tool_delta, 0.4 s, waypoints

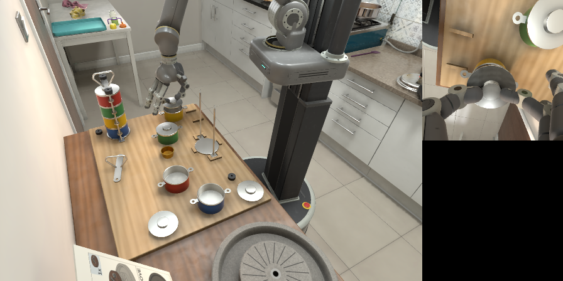R -159 601 977, -2 100 -1, -79 -2 -62, 25, tips 0 -27 158, 30 98 175, 0 21 160, -30 100 174. Base. Camera 701, 1 64 77, 100 -1 0

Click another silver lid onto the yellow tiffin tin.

R500499505500499500485t500504498i500500500m500494498r500500500 B500500500
